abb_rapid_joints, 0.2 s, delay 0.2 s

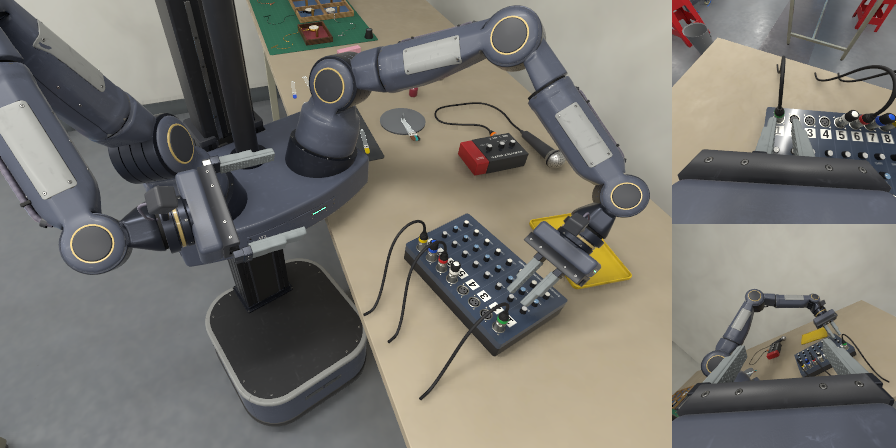R joints 39 10 23 124 64 77 70, 362 -104 375, 14 99 -7, 90 -16 -41, 110. L joints 26 57 13 63 13 72 64, 574 232 119, -4 -71 -71, -100 6 0, 21. Torso joints 557. Base. Camera 760 -275 768, -58 37 -73, 56 83 -2
T_ROB_R: MoveAbsJ [38.9,9.8,22.9,124.0,64.4,76.7,69.7], vmax, fine, tool0;
T_ROB_R: g_MoveTo 110.0;
T_ROB_L: MoveAbsJ [26.3,56.8,13.1,62.9,12.5,71.8,64.1], vmax, fine, tool0;
T_ROB_L: g_MoveTo 21.4;
Set_torso [557.1];
Set_base [0.0,0.0,0.0];

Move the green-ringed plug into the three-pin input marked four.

T_ROB_L: MoveAbsJ [25.5,58.8,13.1,61.2,12.8,71.4,64.3], vmax, fine, tool0;
Set_base [0.0,0.1,0.0];
